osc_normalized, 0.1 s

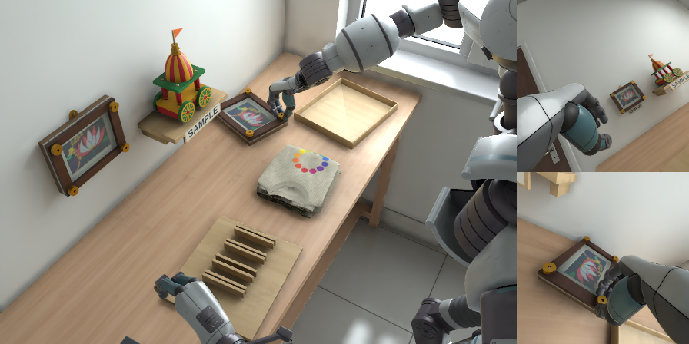R 768 -360 53, 0 1 -100, 95 -30 -1, 14, tips 22 40 152, 34 75 154, 9 74 154. L 533 471 247, 75 -15 -64, -63 13 -77, 24, tips 21 -35 153, 30 -80 155, 6 -80 155. Base. Camera 115 820 1112, 38 -60 -71, -85 -53 -1

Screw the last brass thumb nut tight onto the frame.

[0.002, 0.000, 0.006, 0.003, 0.007, -0.326, 1.00, 0.000, 0.000, 0.000, 0.000, 0.000, 0.000, 0.000, 0.000, 0.000, 0.000, 0.000, 0.000, 0.000, 0.000, 0.000, 0.59, 0.000, 0.000, 0.000, 0.000, 0.000, 0.000, 0.000, 0.000, 0.000, 0.000, 0.000, 0.000]
